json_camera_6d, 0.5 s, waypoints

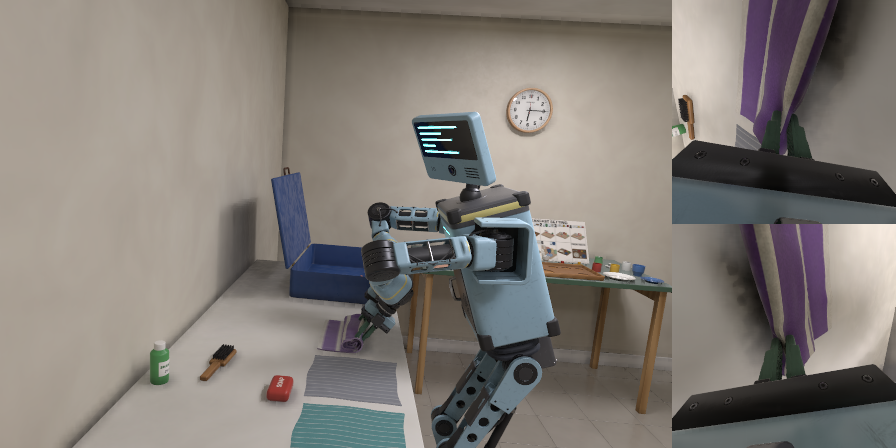R 102 355 1787, -63 76 17, -78 -63 -4, 7. L 82 384 1613, -62 77 16, 78 62 4, 10. Base. Camera 662, 6 -99 -16
{"right": {"position": [0.102, 0.355, 1.787], "rotation": [-0.075, 0.158, -0.985, -0.776, -0.629, -0.042], "gripper": 0.007}, "left": {"position": [0.082, 0.384, 1.613], "rotation": [0.068, -0.153, 0.986, 0.780, 0.624, 0.043], "gripper": 0.010}, "base": [0.000, 0.000, 0.000]}

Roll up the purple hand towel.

{"right": {"position": [0.127, 0.351, 1.784], "rotation": [-0.077, 0.157, -0.985, -0.868, -0.497, -0.011], "gripper": 0.000}, "left": {"position": [0.105, 0.379, 1.610], "rotation": [0.068, -0.151, 0.986, 0.871, 0.491, 0.015], "gripper": 0.000}, "base": [0.000, 0.000, 0.000]}
